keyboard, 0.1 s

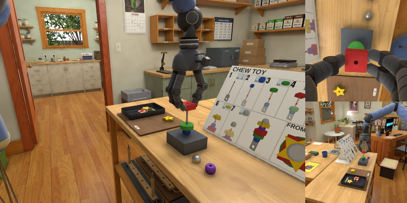R 116 189 631, 1 100 0, -88 1 -47, 37, tips 0 -30 176, 15 29 178, -15 30 178. Base. Camera 354, -1 28 96, 100 2 0

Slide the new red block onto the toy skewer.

> f10 x15
